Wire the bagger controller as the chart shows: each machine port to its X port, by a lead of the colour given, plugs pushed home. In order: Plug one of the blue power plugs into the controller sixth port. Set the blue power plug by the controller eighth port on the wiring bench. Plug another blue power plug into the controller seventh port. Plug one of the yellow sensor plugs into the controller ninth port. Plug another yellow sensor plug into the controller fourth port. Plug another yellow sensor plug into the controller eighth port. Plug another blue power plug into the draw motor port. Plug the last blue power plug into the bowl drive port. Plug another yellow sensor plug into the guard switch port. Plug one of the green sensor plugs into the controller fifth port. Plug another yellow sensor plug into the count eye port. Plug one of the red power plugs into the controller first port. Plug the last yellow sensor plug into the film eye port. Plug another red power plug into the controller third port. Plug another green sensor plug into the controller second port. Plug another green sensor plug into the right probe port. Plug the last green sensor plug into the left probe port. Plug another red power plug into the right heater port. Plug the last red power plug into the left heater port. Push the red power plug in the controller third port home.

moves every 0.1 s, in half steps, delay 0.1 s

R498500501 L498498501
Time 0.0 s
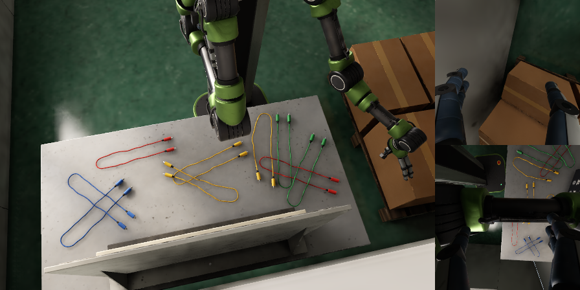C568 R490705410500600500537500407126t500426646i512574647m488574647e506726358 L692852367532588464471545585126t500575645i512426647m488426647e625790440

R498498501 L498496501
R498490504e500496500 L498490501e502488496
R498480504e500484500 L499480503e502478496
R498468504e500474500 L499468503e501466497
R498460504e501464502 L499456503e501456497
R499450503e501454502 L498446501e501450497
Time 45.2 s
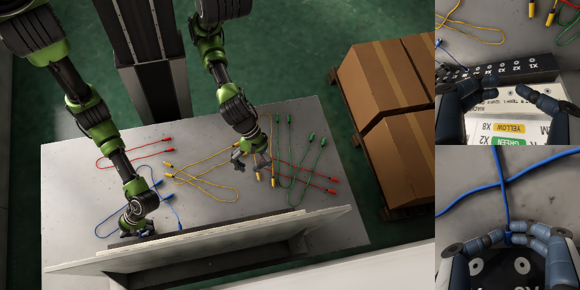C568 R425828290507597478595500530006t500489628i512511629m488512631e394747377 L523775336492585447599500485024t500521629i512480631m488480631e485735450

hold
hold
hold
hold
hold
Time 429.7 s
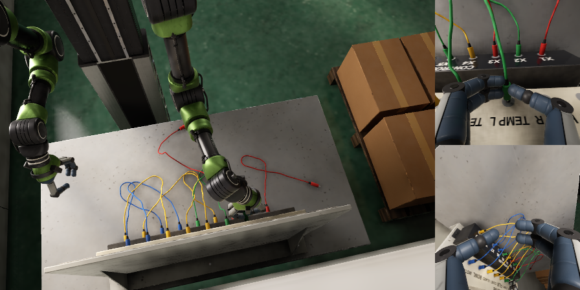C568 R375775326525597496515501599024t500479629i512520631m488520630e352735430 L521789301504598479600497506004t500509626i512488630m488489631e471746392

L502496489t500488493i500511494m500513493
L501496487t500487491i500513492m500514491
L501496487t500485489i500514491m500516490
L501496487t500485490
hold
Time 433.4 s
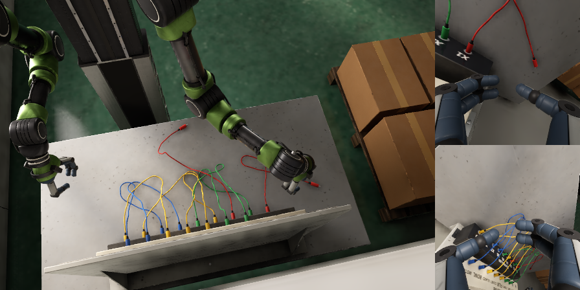C568 R375775326525597496515501599024t500479629i512520631m488520630e352735430 L570786328516597483573500569024t500521630i512480630m488480630e487743385

L593550550500450500500
L573576540500452500500
L549596525500458500500
L527600515499464498500
L512588507499476498500
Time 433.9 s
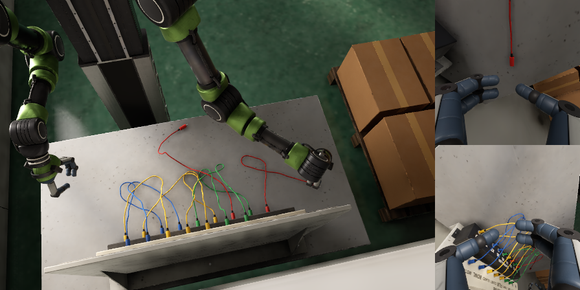C568 R375775326525597496515501599024t500479629i512520631m488520630e352735430 L589798338520597489545501589024t500521630i512480630m488480630e501737380

L503572505499486498500
L499544503
L497520502
hold
hold
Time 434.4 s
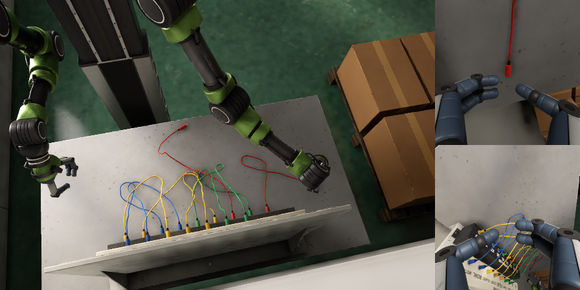C568 R375775326525597496515501599024t500479629i512520631m488520630e352735430 L591812338522597491535501594024t500521630i512480630m488480630e506734376

hold
L498498501
L500510500
L503532501501500502500
L501550502503498501500
L501556502
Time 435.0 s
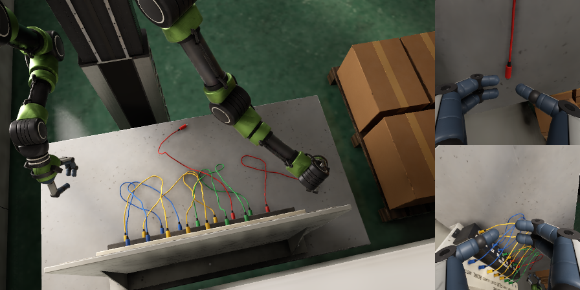C568 R375775326525597496515501599024t500479629i512520631m488520630e352735430 L591815338522597491535501594024t500521630i512480630m488480630e507733376

L498554501
L498544501
L498534501
L497524502
L497516502
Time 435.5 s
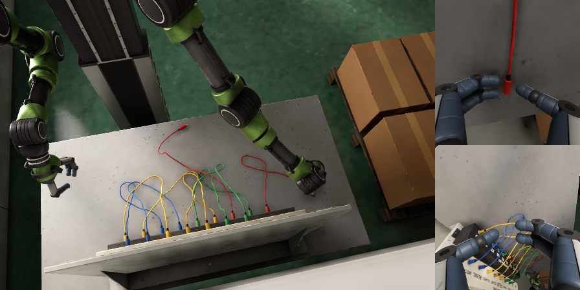C568 R375775326525597496515501599024t500479629i512520631m488520630e352735430 L591826338521597492534500594024t500521630i512480630m488480630e513727370

hold
hold
Li500500501
hold
hold
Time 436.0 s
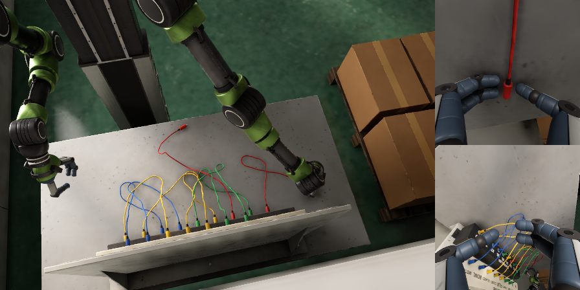C568 R375775326525597496515501599024t500479629i512520631m488520630e352735430 L591827338522597492534500594024t500521630i512480630m488480630e516724369

Lt500495500i500504501m500505500
hold
Lt500495500i500504501m500505500
Lt500495500i500504501m500505500
Lt500495500i500504501m500505500
Lt500495500i500504501m500505500
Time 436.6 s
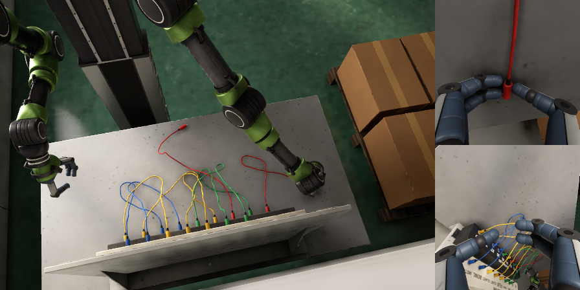C568 R375775326525597496515501599024t500479629i512520631m488520630e352735430 L591827338522597492534500594013t500515630i512485630m488485630e516724368

Lt500500499i500504501m500500499
Lt500499499i500500501m500501499
Lt500495497i500502499m500504498
Lt500491495i500504498m500507497
Lt500489494i500506497m500508497
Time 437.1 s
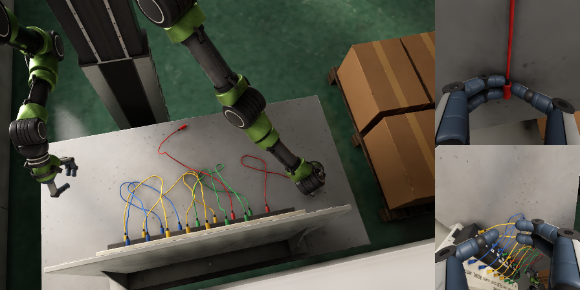C568 R375775326525597496515501599024t500479629i512520631m488520630e352735430 L591827338522597492534500594008t500513629i512488630m488488630e516724368

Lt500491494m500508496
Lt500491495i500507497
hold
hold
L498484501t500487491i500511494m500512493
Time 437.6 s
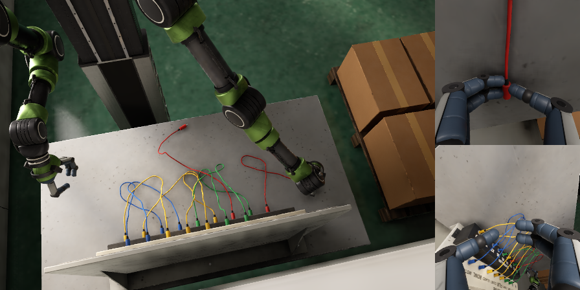C568 R375775326525597496515501599024t500479629i512520631m488520630e352735430 L591828338522597492534500594005t500510628i512488630m488487631e516724368

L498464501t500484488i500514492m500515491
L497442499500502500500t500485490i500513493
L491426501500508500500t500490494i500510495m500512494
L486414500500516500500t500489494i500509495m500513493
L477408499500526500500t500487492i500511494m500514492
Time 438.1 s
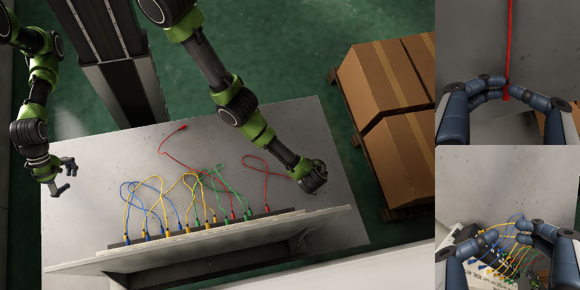C568 R375775326525597496515501599024t500479629i512520631m488520630e352735430 L591820338521597492535500594003t500508626i512489630m488487631e510730373

L462406497501536502500t500486490i500512493m500516491
L444410497501544502500t500485489i500513492m500517490
L420424497503548501500
L403440496502550499500
L390452498503550501500
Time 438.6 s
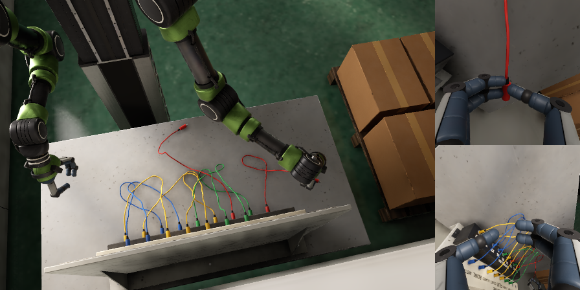C568 R375775326525597496515501599024t500479629i512520631m488520630e351735430 L583802337518598488557500582003t500508627i512489630m488487631e495740383

L386458500503550501500
L386460500503550501500
L388462496501550502500
L394460483501550502500
L399462465501550502500
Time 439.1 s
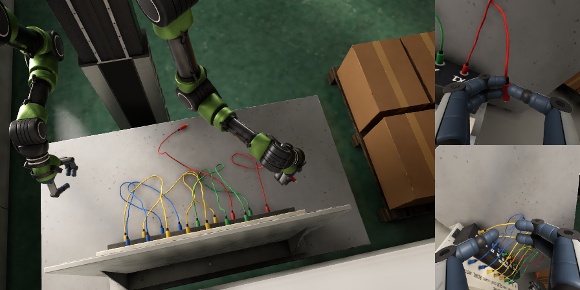C568 R375775326525597496515501599024t500479629i512520631m488520630e351735430 L560793336513598484582498557003t500508627i512489630m488487631e477746395

L410464443503550501500
L420468426502550499500
L436476413500548500500
L447486408500544500500t500486490m500516490
L463498414501534502500t500488492i500511494m500514492
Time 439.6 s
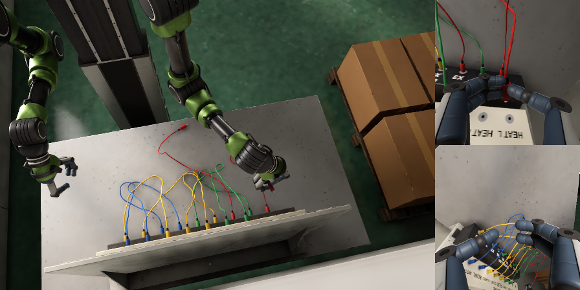C568 R375775326525597496515501599024t500479629i512520631m488520630e352735430 L541786324507598482597497524003t500508627i512489630m488487631e471747399

L475508425501524502500t500489494i500510495m500513493
L488514443
L495516457
L499512477
hold
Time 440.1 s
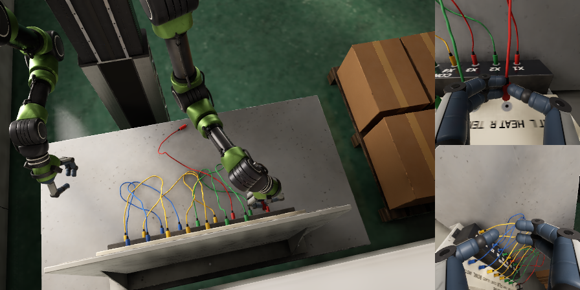C568 R375775326525597496515501599024t500479629i512520631m488520630e352735430 L536788309504598482600498508003t500508627i512489631m488487632e474746392

L499502498497500499500
hold
hold
hold
L500498500503498501500
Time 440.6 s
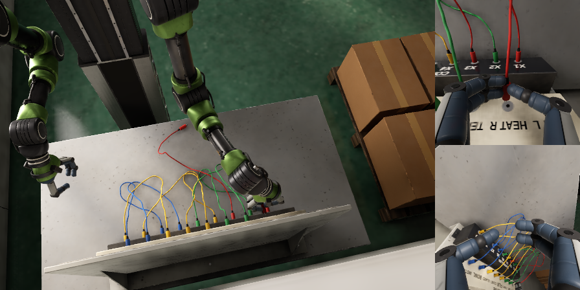C568 R375775326525597496515501599024t500479629i512520631m488520630e352735430 L536789308504598481600498508003t500508627i512489631m488487632e474746391

L501496497509494503500
L503494493515490504500
L503492491518488505500
L503494491515490504500
L502496489511494502500
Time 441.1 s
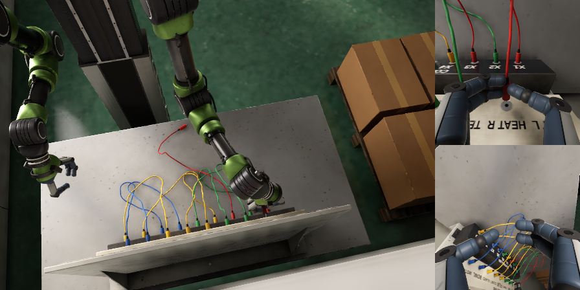C568 R375775326525597496515501599024t500479629i512520631m488520630e352735430 L537788307503599488599499512003t500508627i512489631m488487632e477745387

L500496490
L500498490
L500496490
L502498489
L501498487
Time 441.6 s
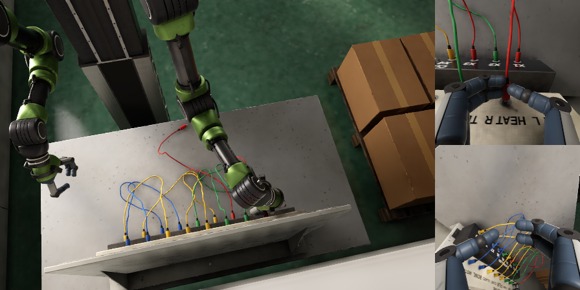C568 R375775326525597496515501599024t500479629i512520631m488520630e351735430 L537788304502600493599499515003t500508627i512489631m488487632e479744382

L503496486t500488492i500511493m500514492
L503496486t500486490i500512492m500516491
Lt500485489i500513491m500517490
Lt500484488i500514491m500518489
L500496490
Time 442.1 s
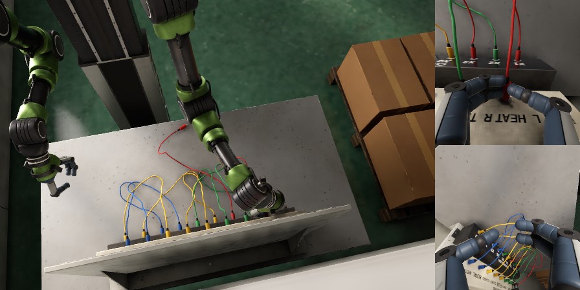C568 R375775326525597496515501599024t500479629i512520631m488520630e351735430 L538788303502600493599499515003t500508627i512489631m488487632e480743380

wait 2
L500496490
L500494486
L502494482
L502492479
L503492476
L503492476
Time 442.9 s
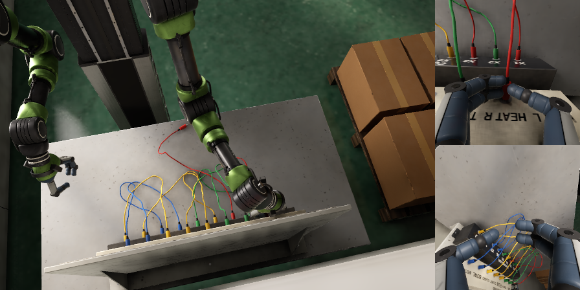C568 R375774327525597495515501599024t500479629i512520631m488520630e352735430 L538788303502600493599499515003t500508627i512489631m488487632e480743379

L502494479
hold
hold
hold
hold
